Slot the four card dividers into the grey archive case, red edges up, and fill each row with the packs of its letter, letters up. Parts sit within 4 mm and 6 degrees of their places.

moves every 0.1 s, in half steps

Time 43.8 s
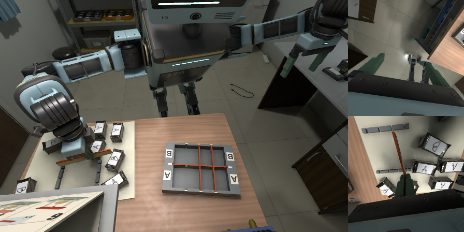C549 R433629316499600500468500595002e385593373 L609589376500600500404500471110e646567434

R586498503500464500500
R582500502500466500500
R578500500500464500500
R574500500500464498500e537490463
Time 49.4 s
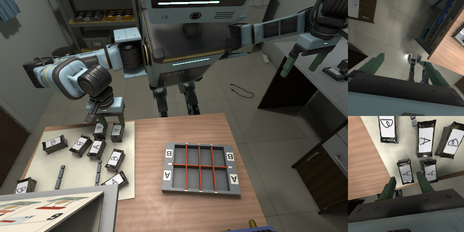C549 R442633350500600500400500494055e377595386 L609589376500600500404500471110e646567435

hold
hold
R502508498500502500500
R504516498500504500500
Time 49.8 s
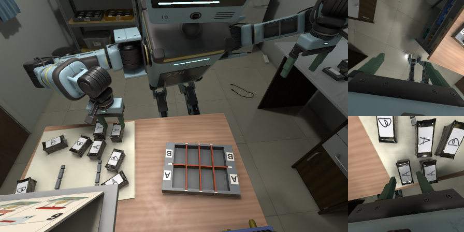C549 R442634350500600500400500495055e376595387 L609589375500600500404500471110e646567434

R504524498500504500500
R502526500500504500500
R500522500
R500516500
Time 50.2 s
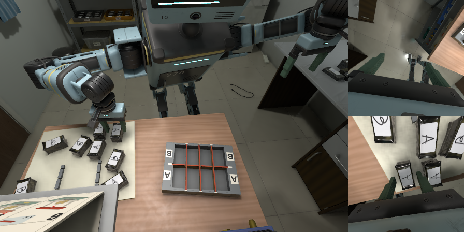C549 R442639350499600500400499497055e376596387 L609589375500600500404500471110e646567434

R500510500
R500506500
hold
hold
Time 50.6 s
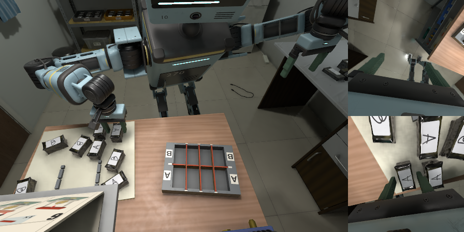C549 R442640350499600500400499497055e376596387 L609589375500600500404500471110e646567434

R500500500500500500481
hold
hold
hold
R500496500
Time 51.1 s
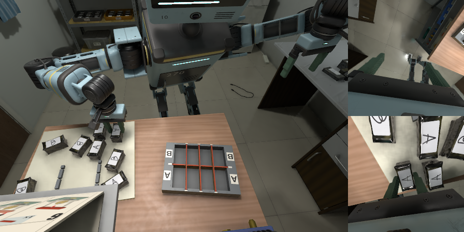C549 R442640350499600500400499497038e376596387 L609589375500600500404500471110e646567434

R500484500
R502470498
R506450498
R514436492
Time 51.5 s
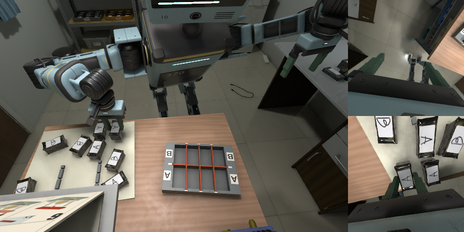C549 R443636350500600500400500497038e377595386 L609589375500600500404500471110e646567434

R541442479
R569458466500502500500e552474420 Le500500502
R587478457
R593492453500502502500
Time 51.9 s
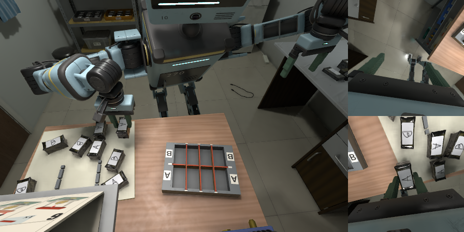C549 R456624343499600500400499498038e388591370 L609589375500600500404500471110e646567435

R595500451500504500500
R597500451
R597500451500502500500
R595502451500504500500e588486445
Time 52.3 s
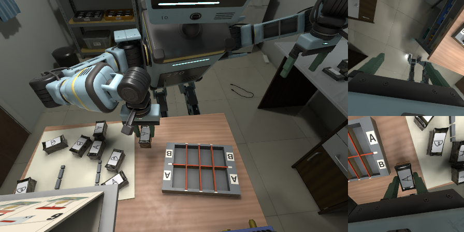C549 R478624332498600500400498501038e407589353 L609589375500600500404500471110e646567435

R595502451
R597500451498502498500
R597502451498504498500
R595502451
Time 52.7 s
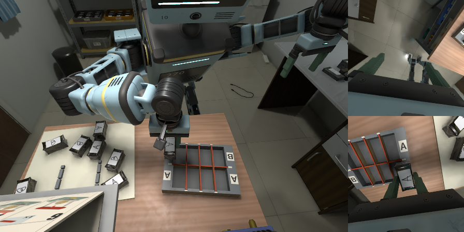C549 R497624323499600500400499503038e428586344 L609589375500600500404500471110e646567435

R595504451500502500500
R595506451500502500500
R596510449498504500500
R596512449
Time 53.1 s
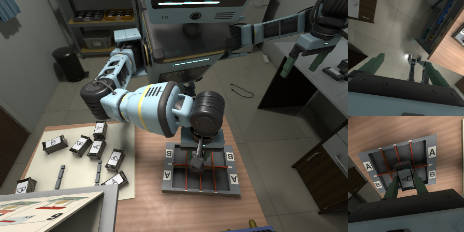C549 R518626313498600501400498505038e452586340 L609589375500600500404500471110e646567435

R589518453498502498500
R581524458
R555526470
R529526481
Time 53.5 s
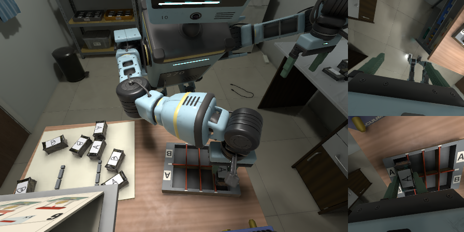C549 R538630303498600500400498506038e473587343 L609589375500600500404500471110e646567435

R508516490
hold
hold
hold
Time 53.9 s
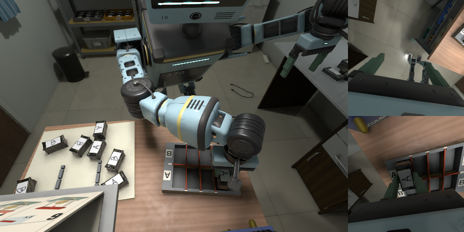C549 R539632302499600499400499506038e475588343 L609589375500600500404500471110e646567435

R500508500500502500500
R500516500
R498522500
R498522500
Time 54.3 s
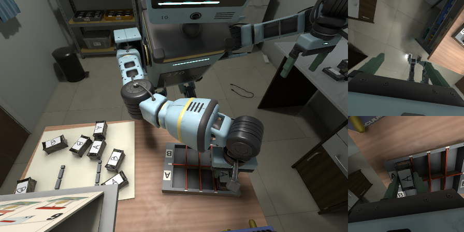C549 R539635302499600499400499507038e474590343 L609589375500600500404500471110e646567435

R500522500
R500520500
R500516498
R500512498
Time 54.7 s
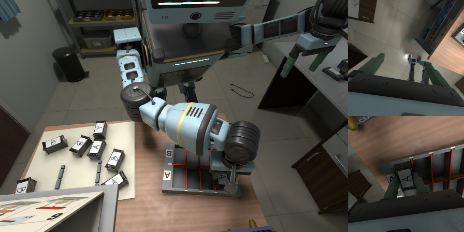C549 R539639302499600499400499507038e474592343 L609589375500600500404500471110e646567435

R500506500
hold
hold
R500500500500500500510
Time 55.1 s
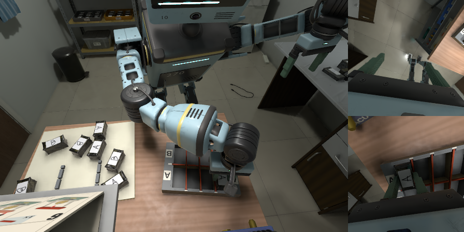C549 R539641302499600499400499507038e474592343 L609589375500600500404500471110e646567435

hold
hold
hold
R500492500
R500478500
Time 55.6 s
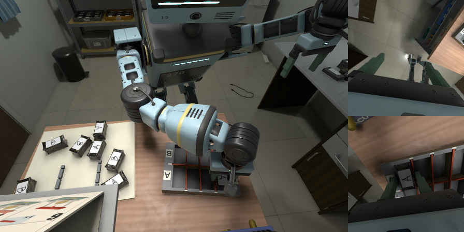C549 R539640302499600499400499507048e474592343 L609589375500600500404500471110e646567435

R492464500500504500500
R476456499500514500500
R460460499500524500500
R450474499500532500500
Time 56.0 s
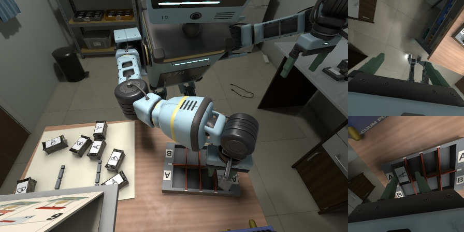C549 R534632302499600499402499517048e469588342 L609589376500600500404500471110e646567435

R446486498500536500540
R446494498500538500540e446492492
R450498499502536500538e448496496
R452500499502536500500e454500497
